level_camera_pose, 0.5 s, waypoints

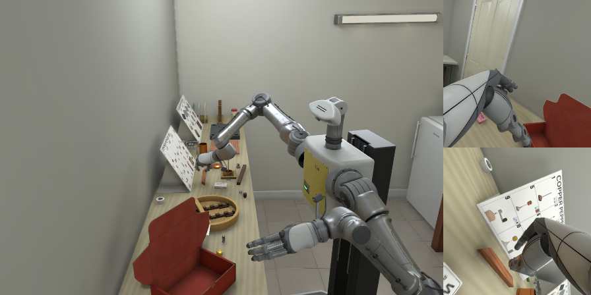R -123 872 1860, -16 80 58, -98 -18 -2, 13, tips 15 30 134, 16 71 135, 7 47 80, -11 43 71. L 104 640 873, -78 50 36, 55 28 79, 104, tips 9 10 133, 25 -112 135, 6 -113 135, -11 -113 131. Base. Camera 948, -1 37 93, 100 2 0
R469718715484580558402482498013t500500500i500500500m500500500r500500500 L526660468422550536555528579104t500500500i500500500m500500500r500500500 B500500500

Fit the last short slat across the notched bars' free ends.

R470725726487570571402481500013
